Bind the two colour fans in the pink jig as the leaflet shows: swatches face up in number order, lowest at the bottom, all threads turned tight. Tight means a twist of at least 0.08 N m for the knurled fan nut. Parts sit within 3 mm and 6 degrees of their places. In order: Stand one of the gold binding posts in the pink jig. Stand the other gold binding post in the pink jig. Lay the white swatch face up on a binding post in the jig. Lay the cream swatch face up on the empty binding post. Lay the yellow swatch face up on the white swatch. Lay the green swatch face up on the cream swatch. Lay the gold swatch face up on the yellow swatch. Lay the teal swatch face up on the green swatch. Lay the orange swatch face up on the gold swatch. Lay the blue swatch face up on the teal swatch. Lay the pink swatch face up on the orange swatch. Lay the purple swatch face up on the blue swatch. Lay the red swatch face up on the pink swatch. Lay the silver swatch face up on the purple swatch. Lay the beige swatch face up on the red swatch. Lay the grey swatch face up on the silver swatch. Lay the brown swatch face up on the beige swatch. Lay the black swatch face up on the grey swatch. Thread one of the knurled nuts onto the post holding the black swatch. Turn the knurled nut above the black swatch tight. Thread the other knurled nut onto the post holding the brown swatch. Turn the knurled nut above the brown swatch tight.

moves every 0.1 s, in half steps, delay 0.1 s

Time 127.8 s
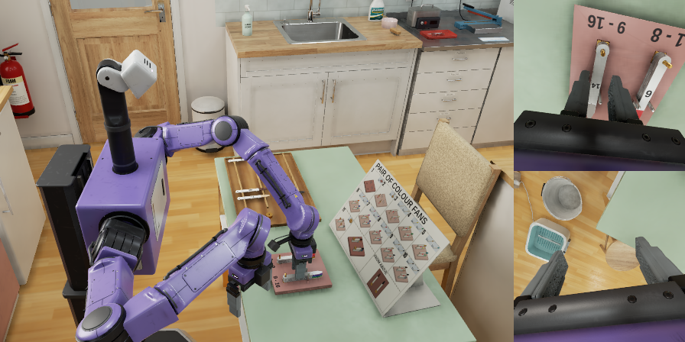C533 R498714438500600500565500576094e435675384 L532760509500600500481500598028e479661560

L456478612e478434590
L452492622e474442591
L452500626e470452588
L450502623e467458586
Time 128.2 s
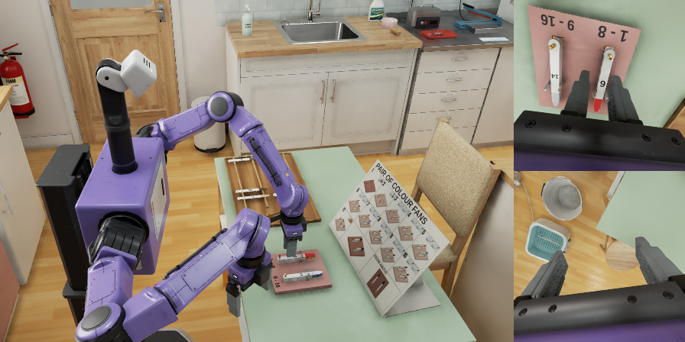C533 R497714438500600500565500576094e435675384 L525757529500600500481501598028e474650576

L450504623e465464585
L450504625e461468583
L450504625e457474584
L450504625
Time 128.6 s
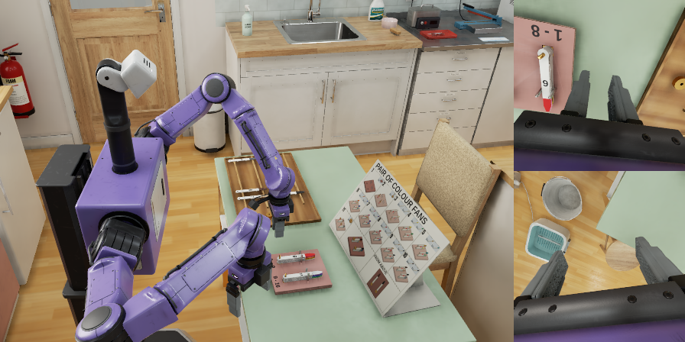C533 R497714438500600500565500576094e435675384 L516757551500600499481501598028e467644592

L450504625
L450504625
L450504625e439494581
L450504625e435500580
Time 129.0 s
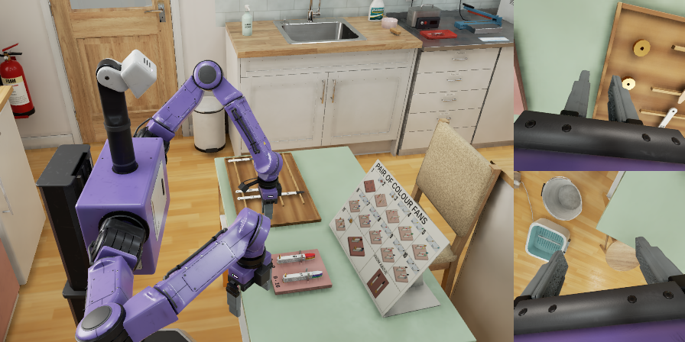C533 R497714438500600500565500576094e435675384 L507758574500600499481501598028e457641607

L450504625e430504577
L452506624e429506569
L453512616502502500500e437512560
L458522602e451516550
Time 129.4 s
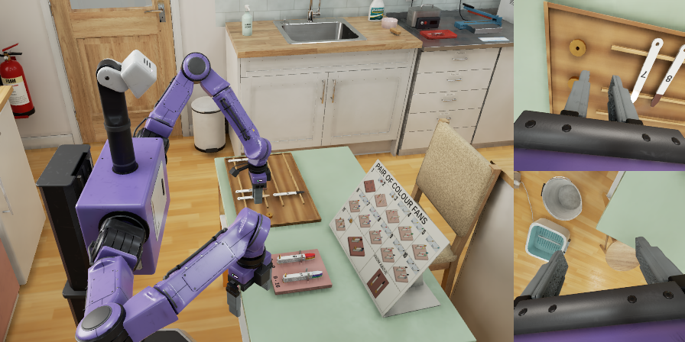C533 R497714438500600500565500576094e435675384 L499758597500600499481501598028e444642621

L469532572e478518533
L483538542e501518516
L493528517
hold
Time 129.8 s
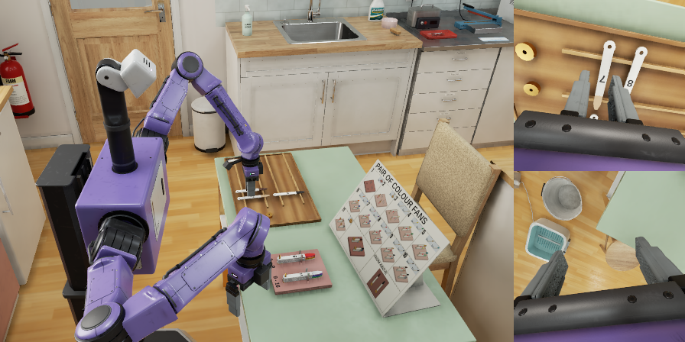C533 R497714438500600500565500576094e435675384 L494763608500600499482501598028e441645625

L500502502
hold
hold
L500516502
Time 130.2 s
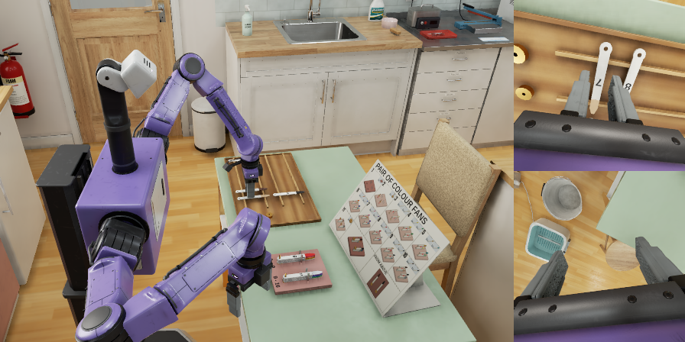C533 R497714438500600500565500576094e435675384 L494765609500600500482500598028e442646625

L500530502
L498530502
L500516502
L500506500
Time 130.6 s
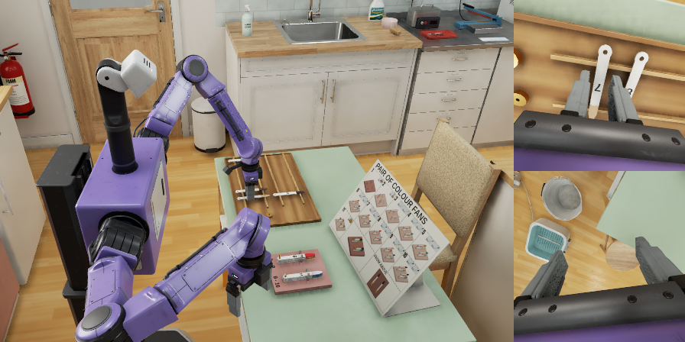C533 R497714438500600500565500576094e435675384 L494769609500600500482500598028e445647625

hold
hold
L500500500500498500472
hold
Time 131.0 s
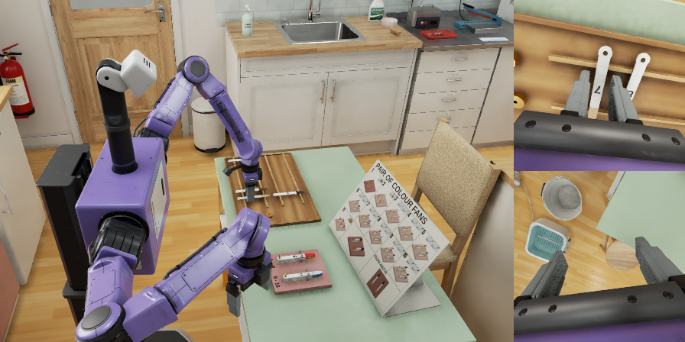C533 R497714438500600500565500576094e435675384 L494770609500600500482500598028e446648625

hold
hold
hold
hold
L501472496
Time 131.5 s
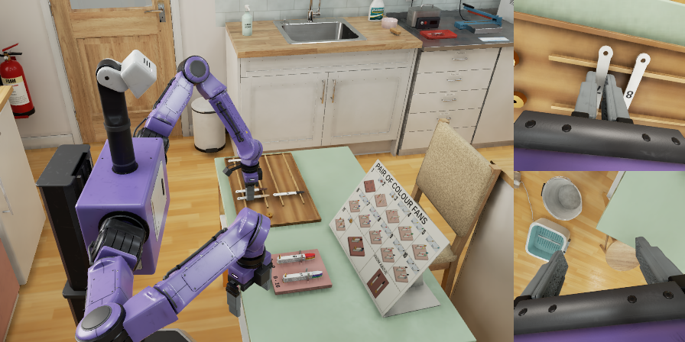C533 R497714438500600500565500576094e435675384 L494770609500600500481500598013e446648625

L506446487
L522432457e483472483
L535440425
L550462401
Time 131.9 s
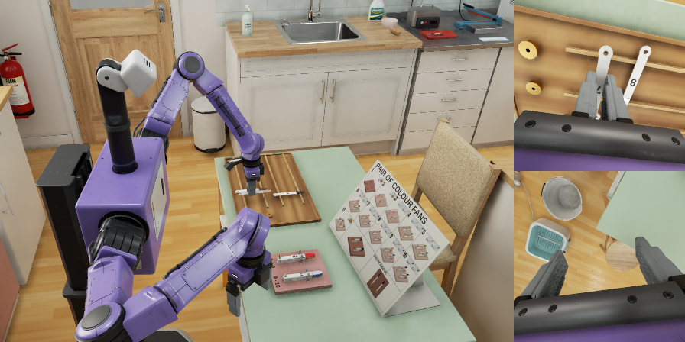C533 R497714438500600500565500576094e435675384 L496761605500600500481500598013e442644623

L558484388
L561498381e576502436
L559500380e574510434
L559500380e569514431
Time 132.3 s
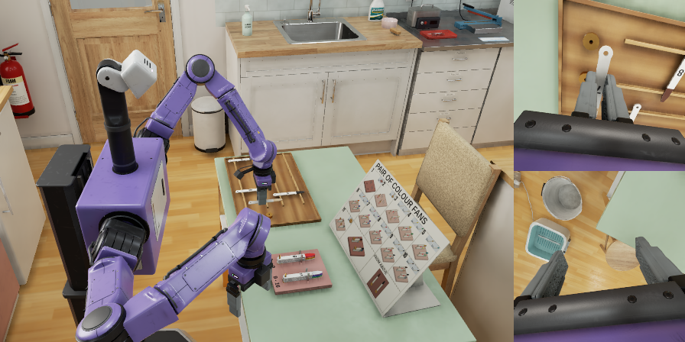C533 R498714438500600500565500576094e435675384 L506757584499600501481499598013e453641612

L559500380e564516426
L560500378e560520423
L560502378e556526422
L558504378
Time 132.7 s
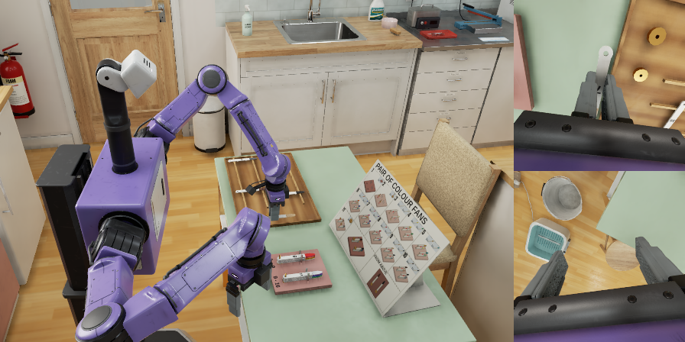C533 R497714438500600500565500576094e435675384 L518757559499600501481499598013e468645594

L555506380
L549508385
L539512393
L527514413
